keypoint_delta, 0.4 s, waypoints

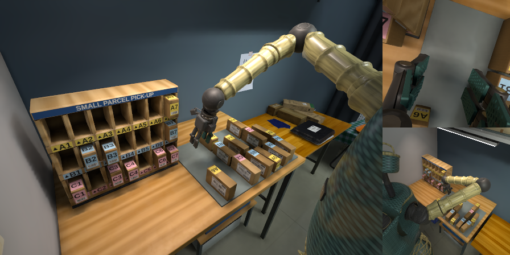R 63 495 717, -14 97 19, 81 1 58, 59. Base. Camera 649, 2 51 86, 100 -4 0

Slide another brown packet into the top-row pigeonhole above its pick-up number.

R562517650525508466526507465 B500500500
